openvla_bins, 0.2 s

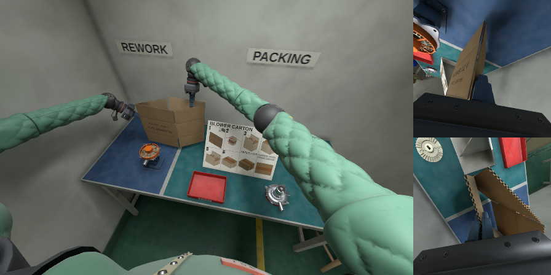R -89 -200 904, -10 87 48, -30 44 -85, 3. L -406 -121 956, 70 41 59, -16 -71 68, 0. Base. Head 5 46. Camera 819, 0 -69 -72

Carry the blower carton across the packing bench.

130 129 128 126 145 148 0 138 123 133 128 128 128 0 128 128 128 128 128
